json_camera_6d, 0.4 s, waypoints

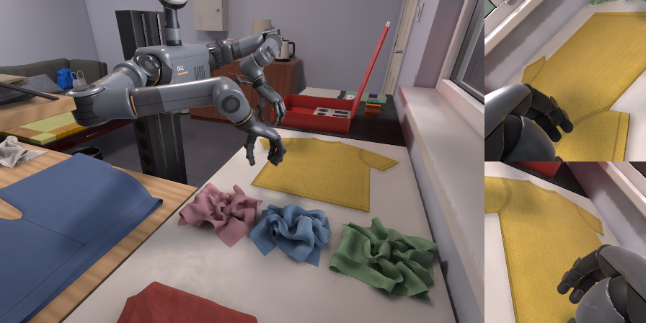R 59 -7 777, 0 88 47, 93 -18 32, 44, tips 17 16 124, 26 77 125, 6 76 125, -15 75 121. L 108 -166 1053, 0 88 47, -81 -28 51, 44, tips 17 -16 124, 26 -77 125, 6 -77 125, -15 -75 121. Base. Camera 1199, 0 -88 -47
{"right": {"position": [0.059, -0.007, 0.777], "rotation": [-0.368, -0.439, 0.820, 0.930, -0.178, 0.322], "gripper": 0.044, "thumb": [0.017, 0.016, 0.124], "index": [0.026, 0.077, 0.125], "middle": [0.006, 0.076, 0.125], "ring": [-0.015, 0.075, 0.121]}, "left": {"position": [0.108, -0.166, 1.053], "rotation": [-0.582, 0.377, -0.720, -0.813, -0.275, 0.513], "gripper": 0.044, "thumb": [0.017, -0.016, 0.124], "index": [0.026, -0.077, 0.125], "middle": [0.006, -0.077, 0.125], "ring": [-0.015, -0.075, 0.121]}, "base": [0.000, 0.000, 0.000]}

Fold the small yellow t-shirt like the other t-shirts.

{"right": {"position": [0.058, -0.004, 0.780], "rotation": [-0.367, -0.439, 0.820, 0.930, -0.177, 0.322], "gripper": 0.030, "thumb": [0.018, 0.028, 0.122], "index": [0.026, 0.068, 0.124], "middle": [0.006, 0.071, 0.124], "ring": [-0.015, 0.073, 0.121]}, "left": {"position": [0.099, -0.156, 1.055], "rotation": [-0.604, 0.368, -0.707, -0.797, -0.287, 0.531], "gripper": 0.030, "thumb": [0.018, -0.028, 0.122], "index": [0.026, -0.068, 0.124], "middle": [0.006, -0.071, 0.124], "ring": [-0.015, -0.073, 0.121]}, "base": [0.000, 0.000, 0.000]}
